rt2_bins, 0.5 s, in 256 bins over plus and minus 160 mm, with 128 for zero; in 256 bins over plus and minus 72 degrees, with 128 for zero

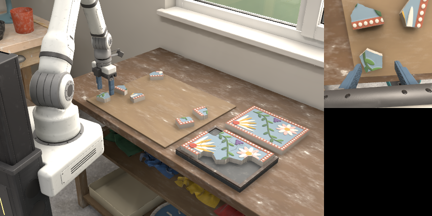R 490 124 67, 0 -1 -100, -27 -96 0, 71. Base. Camera -742 -825 873, 76 41 -51, 48 -88 1

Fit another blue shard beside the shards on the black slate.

0 131 138 119 127 128 124 90 128 128 128
